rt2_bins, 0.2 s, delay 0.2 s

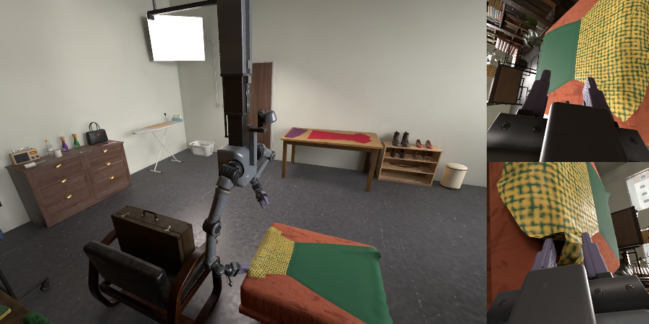R 157 -276 69, 68 66 -31, 41 0 91, 40. L 132 210 289, 64 -67 -38, -50 1 -87, 50. Base. Camera 616 -1323 1314, -38 85 -37, 92 40 -2

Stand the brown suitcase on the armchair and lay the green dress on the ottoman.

0 128 129 128 128 128 128 255 128 128 128 128 128 128 120 128 128 128
